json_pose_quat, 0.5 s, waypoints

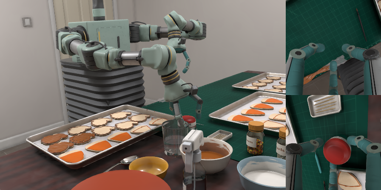R 724 -180 55, 23 27 -93, -60 -72 -36, 62, tips 0 -34 147, 37 21 147, -36 21 147. L 470 84 162, 26 -23 -94, 0 -97 24, 44, tips 0 30 146, 26 -15 147, -26 -15 146. Camera 1287 -939 397, -69 67 -25, 71 71 -6
{"right": {"position": [0.724, -0.180, 0.055], "rotation": [0.170, -0.925, 0.334, -0.063], "gripper": 0.062, "thumb": [0.000, -0.034, 0.147], "index": [0.037, 0.021, 0.147], "middle": [-0.036, 0.021, 0.147]}, "left": {"position": [0.470, 0.084, 0.162], "rotation": [0.121, 0.984, 0.018, 0.130], "gripper": 0.044, "thumb": [0.000, 0.030, 0.146], "index": [0.026, -0.015, 0.147], "middle": [-0.026, -0.015, 0.146]}}

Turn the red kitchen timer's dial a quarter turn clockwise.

{"right": {"gripper": 0.043, "thumb": [0.000, -0.023, 0.146], "index": [0.033, 0.019, 0.146], "middle": [-0.032, 0.019, 0.146]}, "left": {"position": [0.469, 0.085, 0.162], "index": [0.027, -0.015, 0.147], "middle": [-0.027, -0.015, 0.146]}}
